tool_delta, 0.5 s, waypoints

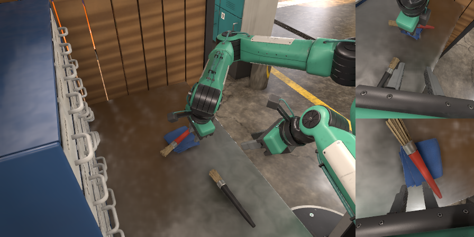R 40 612 637, -12 94 32, -42 -34 84, 30. L 188 514 503, -50 70 50, 71 0 71, 40. Camera 673, -2 65 76, 100 3 0

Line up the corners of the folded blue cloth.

R498495505491500510500 L500500500500500500500
